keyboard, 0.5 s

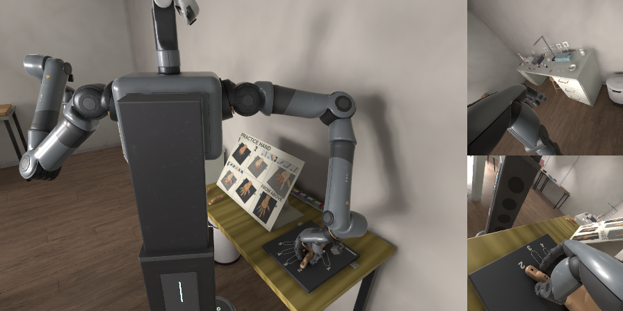R 257 687 652, -1 100 0, -77 0 63, 23, tips 17 27 124, 25 66 125, 6 67 124, -13 41 61. L -662 275 1028, 0 100 0, 10 0 -99, 96, tips 17 13 122, 29 -106 123, 6 -107 125, -18 -107 121. Base. Camera 716, 0 42 91, 100 0 0

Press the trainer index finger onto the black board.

R> r19 w3 i1 j1 x1 thumb 0 2 0 ring 0 -1 2
